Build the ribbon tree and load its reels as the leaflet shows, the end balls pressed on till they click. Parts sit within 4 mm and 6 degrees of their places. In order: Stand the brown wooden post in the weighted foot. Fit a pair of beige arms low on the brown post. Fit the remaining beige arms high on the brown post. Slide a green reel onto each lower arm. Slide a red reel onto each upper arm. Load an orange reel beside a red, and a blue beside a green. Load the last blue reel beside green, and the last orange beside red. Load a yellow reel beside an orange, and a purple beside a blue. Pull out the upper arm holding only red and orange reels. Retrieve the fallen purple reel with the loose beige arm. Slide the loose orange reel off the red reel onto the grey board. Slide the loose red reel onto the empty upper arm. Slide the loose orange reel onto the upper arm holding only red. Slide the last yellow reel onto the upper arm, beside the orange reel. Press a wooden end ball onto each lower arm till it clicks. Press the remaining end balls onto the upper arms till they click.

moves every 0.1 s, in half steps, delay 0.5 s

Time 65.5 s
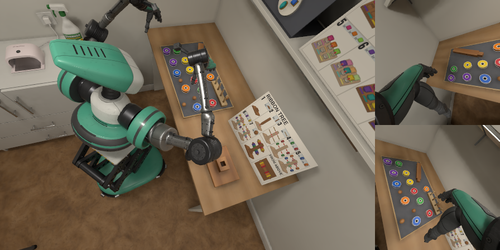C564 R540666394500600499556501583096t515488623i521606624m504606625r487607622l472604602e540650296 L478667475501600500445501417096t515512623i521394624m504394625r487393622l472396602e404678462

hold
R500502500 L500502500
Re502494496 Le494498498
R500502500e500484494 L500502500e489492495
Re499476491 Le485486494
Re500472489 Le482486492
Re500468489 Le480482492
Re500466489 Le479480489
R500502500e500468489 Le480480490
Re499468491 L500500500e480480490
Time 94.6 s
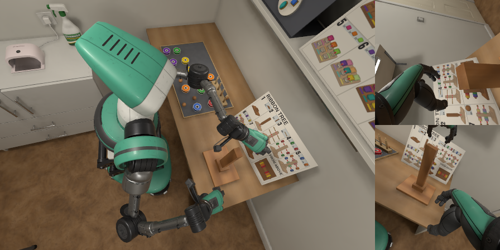C564 R552702263495598519595499532061t515508625i524583625m506583626r490540566l479539560e475715234 L604674314557573537433517572060t515492625i523417626m506418626r490460567l479461560e538666392

Ri500502500m500502500 Lt500498500i500501500m500500499r500500499l500500499
Lm500499500 B498505509
Lr500500501l500500501 B494513526
B489522543
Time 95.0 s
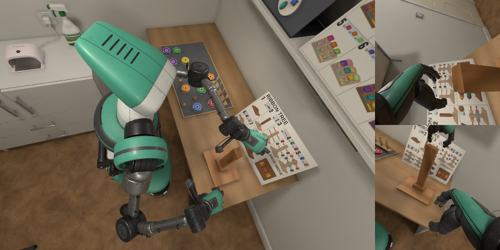C564 R552702263494598519595499532051t515514625i524580626m506580625r491540565l479539559e475715234 L605678314554577535431517570054t515488625i523419626m506419626r490460567l479461560e538665393

R495494511 B485528555
B484531561
B484530562
B485527556
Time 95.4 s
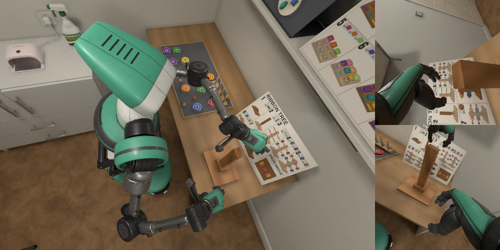C564 R553703266494598519594499534057t515511625i524583626m506583625r490540566l478539560e475715235 L605678317553576537429516569051t515486625i523421626m506420625r490460565l478461559e537665395

R502502496500500500500 B489521544
B494513527
B499506513
B505507515
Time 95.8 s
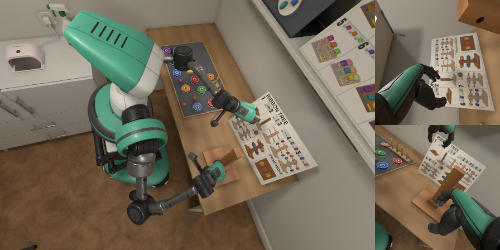C564 R555702294491598517587499549057t515511625i524583626m506583625r490540566l478539560e484715248 L597677354547577544419517556051t515486625i523420626m506420625r490460566l478461560e520665416

R504502495 B512513530
B517521546
B521526557
B523528561
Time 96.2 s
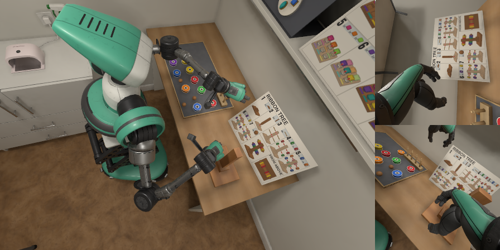C564 R554702313489598516581499559057t515511625i524583626m506583625r490540566l478539560e490715260 L589677377542577549413517547051t515486625i523420626m506420625r490460566l478461560e504665432

B522526559
B519522551
B514516538
L498498495 B508509521
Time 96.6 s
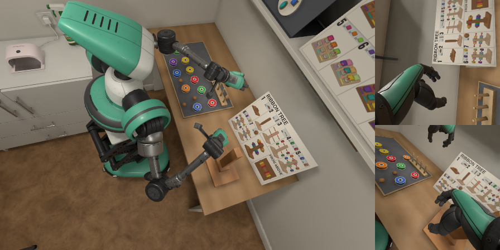C564 R561702332487598515574499567057t515511625i524583626m506583625r490540566l478539560e499715272 L589678400536576554409517537051t515486625i523420626m506420625r490460566l478461560e498665443

hold
hold
hold
hold
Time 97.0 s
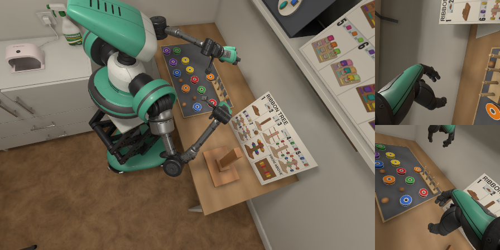C564 R566702366485598512562500578057t515511625i524583626m506583625r490540566l478539560e517715297 L583678438527577558404517522051t515486625i523420626m506420625r490460566l478461560e486665466

hold
hold
hold
R500500500t500501500m500499500 L501500498t500499500i500501500m500501500
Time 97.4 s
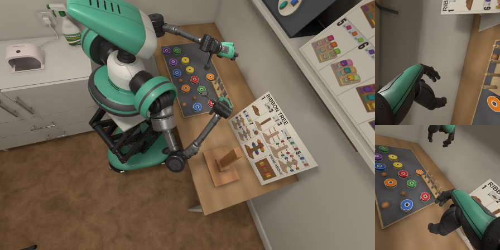C564 R567702370485598512560499580057t515511625i524583626m506583625r490540566l478539560e520715303 L582677442525576559403517520051t515486625i523420626m506420625r490460566l478461560e482665471

R507502509498498499500t500503500i500499500 L500510500495498502500t500497500
R513506521499496497500t500509499i500496500m500496499r500500498l501500499 L499522502488494504500t500490499i500504500m500504499r500500498l501500499e499500502
R524512536498494495500t500504500i500495500m500495500r500499500l501500500 L501536503478492506500t500496500m500505500r499500500l501500500e498498504
R533516546496490494500t500506500m500496500r500500499 L503546503473490508500t500492498i500505499m500505499r500500499l500500499e495500507
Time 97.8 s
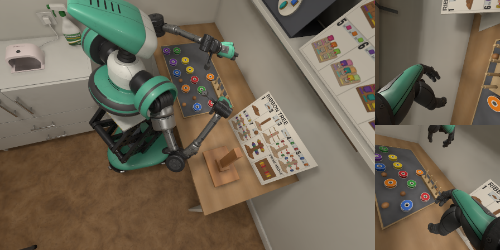C564 R567702371485598512560499580057t515511625i524583626m506583625r490540566l478539560e520715303 L582678443525577559403517520051t515486625i523420626m506420625r490460566l478461560e482665471

R540518556497488492500t501516497i499491499m500491498r500501498l500500498 L503554503471488507500t499500500i500502500m500501500r500500501l500500501e495498507
R545520564497488492500t500503500i500496500m500496500r500500501l500500501 L502556505468488508500t500497500i500505500m500504500e494494510
R548520568498488490500t499500500m500499500r500500501l500500501 L502556505468488508500t500499501e497494507
R545522569498486490500t500504500i500496500m500497500r500500499l500500499 L502556505468488508500t500497500i500505500m500504500e497496507
